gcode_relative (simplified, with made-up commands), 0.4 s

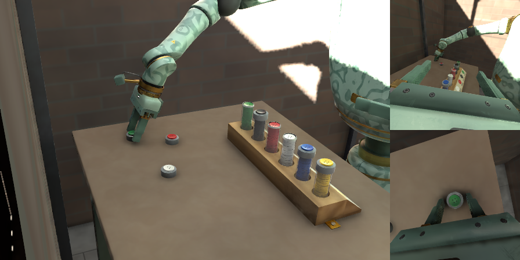R 647 -337 18, 37 -6 -93, -16 -99 0, 52. L 380 201 269, 14 -99 -7, -99 -13 -10, 110. Base. Camera 1031 618 562, -46 -76 -46, -86 51 2

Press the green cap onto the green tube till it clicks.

T1 G91 G1 X-0.1 Y0.6 Z-0.5 A0.0 B0.0 C0.0 S25.9
